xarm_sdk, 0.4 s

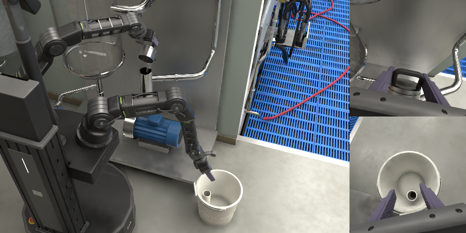R 307 -647 386, 20 -37 -91, -88 -48 0, 58. L 554 -220 960, 64 -1 -77, -1 -100 0, 64. Camera -879 -840 1947, 68 23 -69, 33 -95 1
right.set_servo_cartesian([306.9, -646.9, 386.4, 179.9, -25.1, -61.2])
right.set_gripper_position(447)
left.set_servo_cartesian([553.7, -219.8, 960.5, -179.7, -40.1, -1.0])
left.set_gripper_position(494)

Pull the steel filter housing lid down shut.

right.set_servo_cartesian([307.0, -646.8, 386.7, 179.9, -25.1, -61.2])
left.set_servo_cartesian([502.3, -217.5, 947.6, -179.8, -40.0, -1.5])
left.set_gripper_position(416)
